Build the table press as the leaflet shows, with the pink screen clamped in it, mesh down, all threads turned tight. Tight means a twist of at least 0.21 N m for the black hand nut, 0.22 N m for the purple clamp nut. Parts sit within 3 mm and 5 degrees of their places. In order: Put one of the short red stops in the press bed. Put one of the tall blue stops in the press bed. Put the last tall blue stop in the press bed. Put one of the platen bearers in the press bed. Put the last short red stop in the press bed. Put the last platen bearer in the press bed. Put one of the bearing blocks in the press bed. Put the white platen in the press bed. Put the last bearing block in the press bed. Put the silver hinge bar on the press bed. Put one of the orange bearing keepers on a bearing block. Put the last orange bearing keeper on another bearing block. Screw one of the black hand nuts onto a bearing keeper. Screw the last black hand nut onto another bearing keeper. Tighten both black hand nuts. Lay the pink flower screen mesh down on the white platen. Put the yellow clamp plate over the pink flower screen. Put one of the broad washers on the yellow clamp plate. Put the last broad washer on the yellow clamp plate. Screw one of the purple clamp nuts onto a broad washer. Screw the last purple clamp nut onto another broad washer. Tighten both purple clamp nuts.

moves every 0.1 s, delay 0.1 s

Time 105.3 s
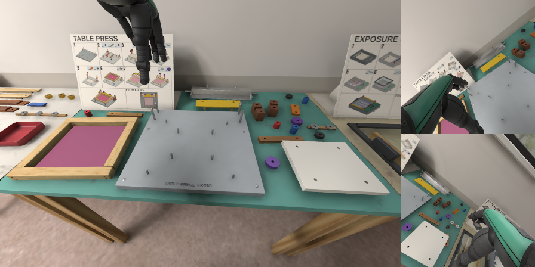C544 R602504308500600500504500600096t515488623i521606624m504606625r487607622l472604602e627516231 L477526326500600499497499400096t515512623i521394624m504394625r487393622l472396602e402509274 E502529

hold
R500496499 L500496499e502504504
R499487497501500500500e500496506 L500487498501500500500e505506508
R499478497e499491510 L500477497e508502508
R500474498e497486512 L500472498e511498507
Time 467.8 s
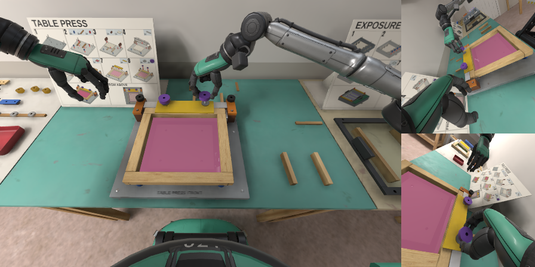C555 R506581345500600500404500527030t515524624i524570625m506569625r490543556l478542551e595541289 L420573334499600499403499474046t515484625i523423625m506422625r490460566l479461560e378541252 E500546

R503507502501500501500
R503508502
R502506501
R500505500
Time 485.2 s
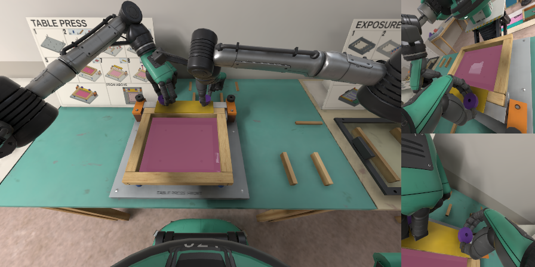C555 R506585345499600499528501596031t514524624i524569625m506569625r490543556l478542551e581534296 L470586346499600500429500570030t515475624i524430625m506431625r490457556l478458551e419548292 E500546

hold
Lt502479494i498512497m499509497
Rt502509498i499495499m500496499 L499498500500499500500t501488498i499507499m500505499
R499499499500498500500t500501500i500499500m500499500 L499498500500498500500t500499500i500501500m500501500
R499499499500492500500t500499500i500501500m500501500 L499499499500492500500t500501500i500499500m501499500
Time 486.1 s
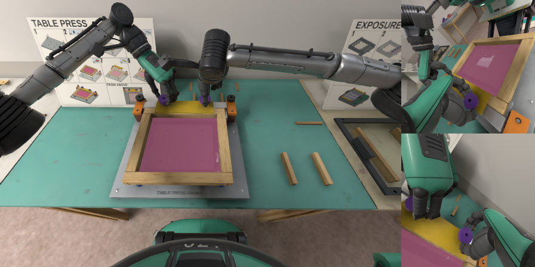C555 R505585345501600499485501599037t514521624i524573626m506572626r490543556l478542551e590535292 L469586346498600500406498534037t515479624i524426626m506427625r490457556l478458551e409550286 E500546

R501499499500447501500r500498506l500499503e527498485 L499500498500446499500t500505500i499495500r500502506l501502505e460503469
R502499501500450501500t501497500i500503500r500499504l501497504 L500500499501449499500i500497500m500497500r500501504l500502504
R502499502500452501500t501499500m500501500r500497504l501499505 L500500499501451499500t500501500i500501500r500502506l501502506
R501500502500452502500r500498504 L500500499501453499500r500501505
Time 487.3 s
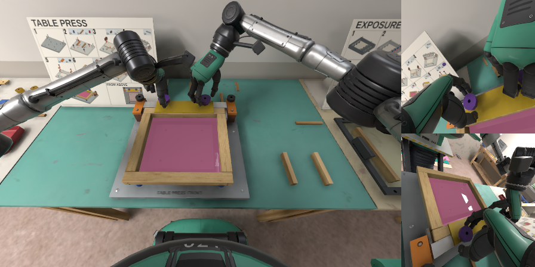C555 R506585346499600500434499425046t515516624i524577626m506577625r490540566l479539560e566538299 L469585345500600500535500406045t515483624i524423626m507423625r490459566l479461559e404553281 E500546

R500498500500489499500 L501499499500488502500
L500499499
hold
L500500499499501500500
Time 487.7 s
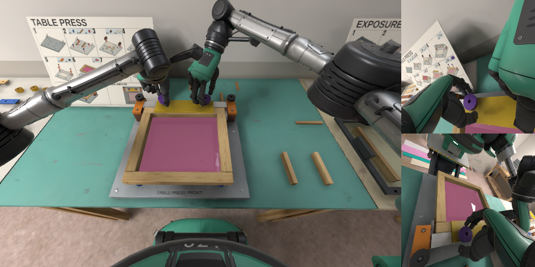C555 R506585346499600500441499419046t515516624i524577626m506577625r490540566l479539560e562537300 L469585345499600500545501411045t515483624i524423626m507423625r490459566l479461559e406554284 E500546

Rt500501500i500498500m500499500 L500500500t500499500i500502500m500501500
Rt500505500i500494500m500494500 Lt500495500i500506500m500505500
Rm500490500
Rt500505500i500498500m500495500 Lt500495500i500506500m500505500
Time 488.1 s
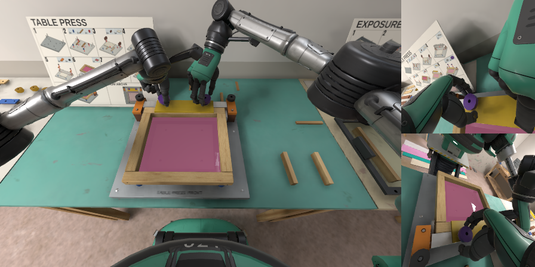C555 R506585346499600499441499419039t515520624i524574626m506573625r490540566l479539560e562537300 L469585345499600499544500410038t515480624i524428626m507427625r490459566l479461559e407554284 E500546

R501500500t500504500m500501500 Lt500496500i500505500m500505500
Rt500504500 Lt500496500i500501500m500505500
Rt500504500 Lt500499500i499503500m500501500
Rt500504499i499494499m500495499 Lt501486497i498509498m499506498r500500499l500499499
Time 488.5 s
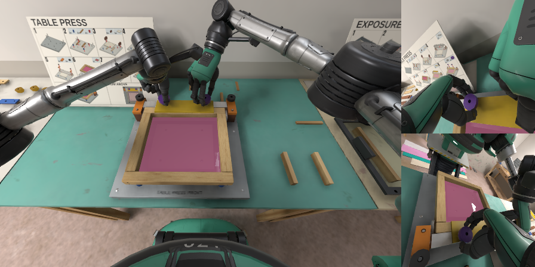C555 R506585346499600499441499419034t515525624i524574626m506574626r490540566l479539560e563537300 L469585345499600499544500410033t515478624i524430626m506430626r490459565l479461559e407554284 E500546

Rt501514496i498489498m500490497r500500497l500500498 Lt502477494i498513497m499510496r500500497l501500497
Rt502522493i498485497m500486496l501500497 Lt502482495i499511497m500509496
R500500500500501500500t502523493i498485497m500486496r500500497 Lt501483496i499512497m500510497r500500497l501500497
R500500500500516500500t502525491i498484496m500485495r500500497l501501497 L500500500500516500500t501484496i499511497m500509497r500500497l501500497
R500500500500537499500t503528490i498484496m500485495r500500497 L500500500500537500500
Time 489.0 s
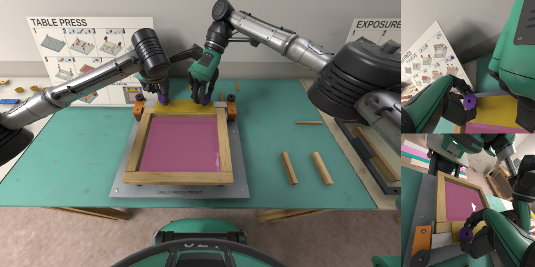C555 R506585345500600499435499424031t516526624i524572626m506572625r490540562l479540557e566538299 L470585345499600499537500407031t515476624i524431626m506430625r490459562l479461555e405554282 E500546

R501500500500551500500t502526491l500500498e559504486 L499501499500551500500t501483496r500500497l500500498
R500500499500556500500t502524491i498485496m499487495r500500497l500500498 L499501499499555500500t501481495i498511497m500509497l500500498
R500500499500556501500t501523493i498486497m499487496l500500498 L499501499499555500500t501479495i498512497m500510497r500499497l500499498
R500500500500554501500t501521493i498488497m499488496r500501497l500501498e542490481 L499501500500554499500t501480495
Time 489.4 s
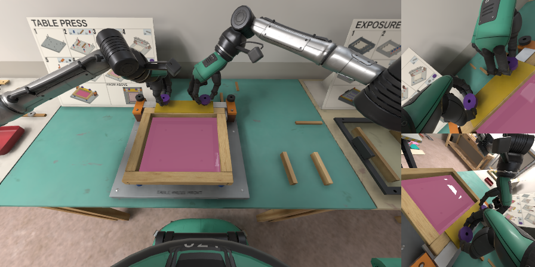C555 R506585346501600499401501489030t516526624i525571625m506571625r490540559l479540554e588538293 L469586345497600499463498407030t515476624i524431625m506430625r490459559l479461553e393551273 E500546

R500499500500551501500t501521494m500489497l500501498 L499501500500551499500r500499498l500499499
R500499500500548500500t501520494i498489497m500490497 L499501501500548499500t501481495r500499498l500499499
R500499500500545500500r499501499l500501498 L499501501499545500500t501482495i498511497
R500500500500544500500e504495497 L499501501499544500500t500483495m500509497r499499499l500499499
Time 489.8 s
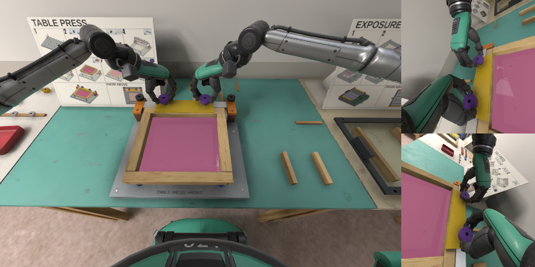C555 R506585345501600499417501556031t516526624i524571625m506572625r490541557l478541552e597532288 L469586346498600500412498453030t516476624i524431625m506430625r490458556l479459551e394551274 E500546

R499500500500544500500r499501499e496510502 L499501501499545500500t500483496i498511498r499499499
R499500500500547500500r500501499 L499501501499548500500l500499500
R499500500500552500500t501521494m500489497r500502499 L499501501499552500500
R499500500500555499500 L500501501499554500500
